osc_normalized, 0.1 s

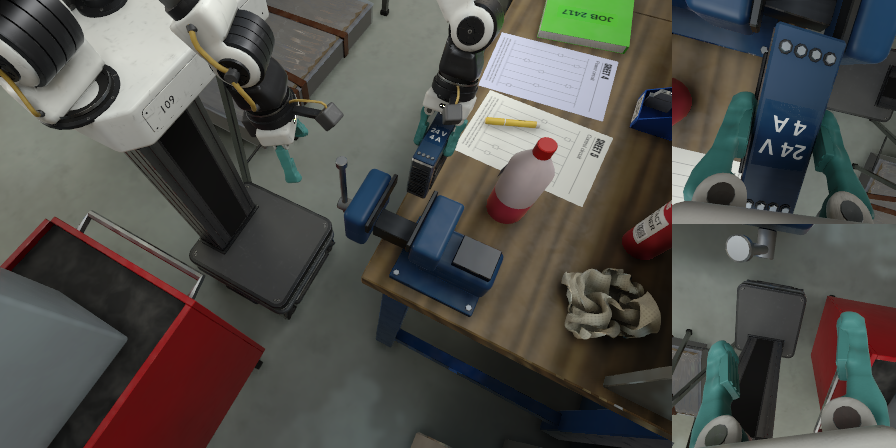R 370 -76 266, 15 7 -99, 41 -91 0, 72. L 542 92 198, 0 -37 -93, -100 0 0, 39. Camera 632 -352 762, -26 36 -90, 87 49 -6

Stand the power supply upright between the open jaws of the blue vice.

[0.000, -0.003, 0.000, 0.000, 0.000, 0.000, -1.00, 0.000, -0.133, 0.001, 0.000, 0.000, 0.000, 0.20]
